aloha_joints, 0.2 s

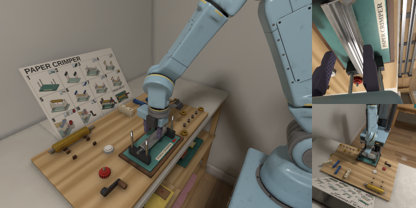R joints -5 26 15 123 -21 37 -69, 452 122 889, 0 1 -100, -100 3 0, 44. Torso joints 477. Camera 207 479 1277, 50 -69 -52, -81 -59 2
[-0.088, 0.456, 0.262, 2.152, -0.374, 0.643, -1.204, 0.61, 0.477]

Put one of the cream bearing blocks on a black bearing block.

[-0.091, 0.375, 0.233, 2.101, -0.332, 0.786, -1.111, 0.42, 0.477]
